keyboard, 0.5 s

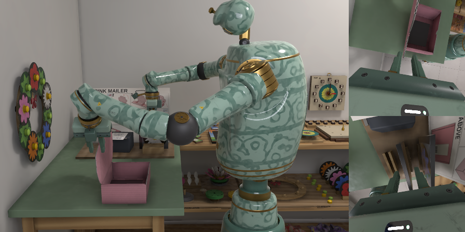R -108 457 1835, 1 100 -1, -1 1 100, 40. L -252 381 1199, 1 87 50, 100 -1 0, 26. Base. Camera 600, 0 22 97, 100 1 0

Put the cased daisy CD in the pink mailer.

R> f11 w1 x33
